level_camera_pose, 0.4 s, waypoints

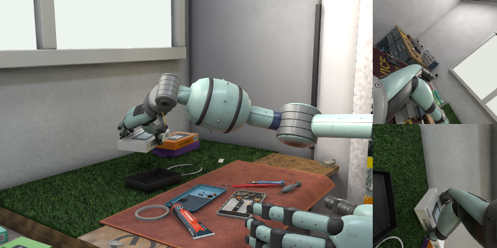R -111 256 1140, 18 72 67, -96 -3 28, 82, tips 15 9 125, 20 110 122, 4 101 125, -12 97 122. L 124 185 463, -52 2 86, 85 9 51, 96, tips 15 12 123, 21 -106 124, 4 -106 125, -13 -107 122. Camera 344, 0 18 98, 100 1 0
R472564535518572567404497528082t500500500i500500500m500500500r500500500 L531546366448502586585509551096t500500500i500500500m500500500r500500500

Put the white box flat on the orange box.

R487563572522573565406497535067t500526497i500495502m501483500
